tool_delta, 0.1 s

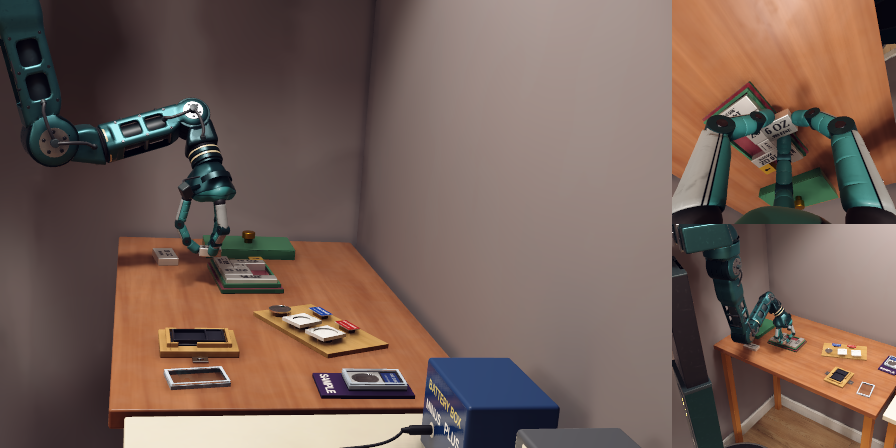R -212 458 1818, 0 100 -1, -64 1 77, 26, tips 0 -22 152, 16 9 151, -20 11 152. Base. Camera 1393, 2 21 98, 100 -7 0

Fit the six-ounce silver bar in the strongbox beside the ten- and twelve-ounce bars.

R443532499499499494485t499511495i491494495m513488492 B500500500
